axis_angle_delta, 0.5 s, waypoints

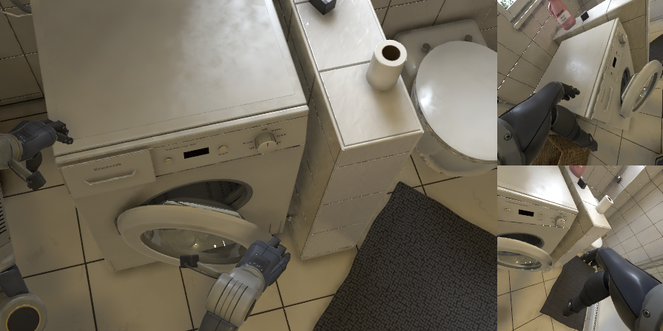R 479 -327 960, 0 0 -100, 100 0 0, 96, tips 15 -12 123, 21 106 124, 4 106 125, -13 107 122, -28 104 102. L 456 141 989, 0 0 -100, -100 0 0, 96, tips 15 12 123, 21 -106 124, 4 -106 125, -13 -107 122, -28 -104 102. Camera 143 -458 2242, 37 18 -91, 51 -86 4

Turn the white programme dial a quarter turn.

right position: 0.0 0.0 -5.5
left position: 0.0 0.0 -5.5
